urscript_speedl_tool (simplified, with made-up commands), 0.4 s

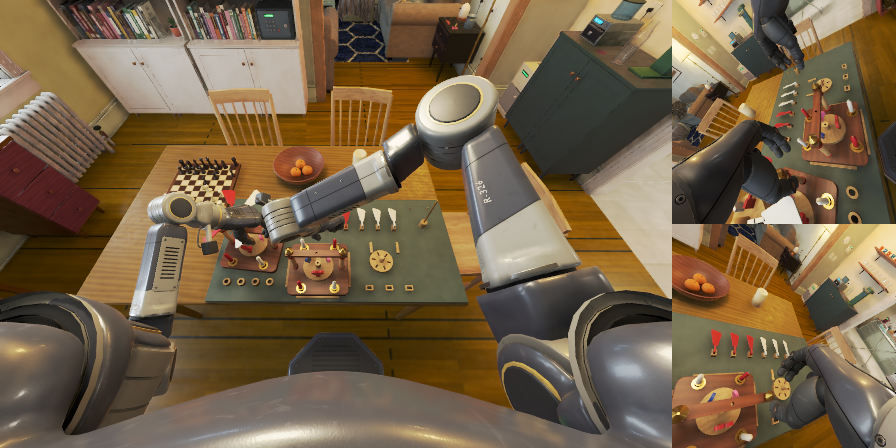R -34 545 318, 2 100 0, 58 -1 81, 36, tips 15 22 124, 24 73 125, 6 73 125, -10 40 66, -21 39 60. L -234 585 318, 0 100 -1, -83 0 -55, 36, tips 15 -22 125, 24 -72 125, 6 -72 125, -10 -40 66, -21 -39 59. Base. Head 0 58. Camera 872, 0 85 53, 100 0 0

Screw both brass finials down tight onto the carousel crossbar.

right: speedl(in_tool([-0.032, 0.029, 0.062, 0.00, 0.01, -0.71]), a=5)
right: rq_move(160)
right: set_thumb([0.000, 0.000, 0.000])
right: set_index([0.000, 0.000, 0.000])
right: set_middle([0.000, 0.000, 0.000])
right: set_ring([0.000, 0.000, 0.000])
right: set_little([0.000, 0.000, 0.000])
left: speedl(in_tool([0.046, -0.085, 0.051, 0.01, -0.01, 0.72]), a=5)
left: rq_move(159)
left: set_thumb([0.000, 0.000, 0.000])
left: set_index([0.000, 0.000, 0.000])
left: set_middle([0.000, 0.000, 0.000])
left: set_ring([0.000, 0.000, 0.000])
left: set_little([0.000, 0.000, 0.000])
set_base([0.000, 0.000, 0.000])
set_head([0.00, 0.00])
